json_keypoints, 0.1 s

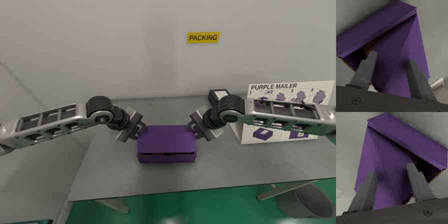R 421 -99 146, 28 34 -90, -71 -55 -44, 45. L 418 113 146, 29 -34 -90, 73 -53 44, 45. Base. Head 0 45. Camera 121 0 562, 71 0 -71, 0 -100 0
{"right": {"points": [387.5, -140.7, 253.8, 444.6, -81.5, 160.5, 398.2, -117.4, 132.1]}, "left": {"points": [383.1, 152.8, 253.9, 441.8, 95.3, 160.6, 394.3, 129.8, 132.2]}, "base": [0.0, 0.0, 0.000], "head": [0.002, 0.784]}

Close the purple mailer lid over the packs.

{"right": {"points": [374.5, -140.1, 241.0, 434.7, -81.2, 149.7, 389.9, -116.7, 120.0]}, "left": {"points": [370.1, 152.4, 241.0, 432.0, 94.9, 149.8, 386.0, 129.1, 119.9]}, "base": [-0.1, 0.0, 0.000]}
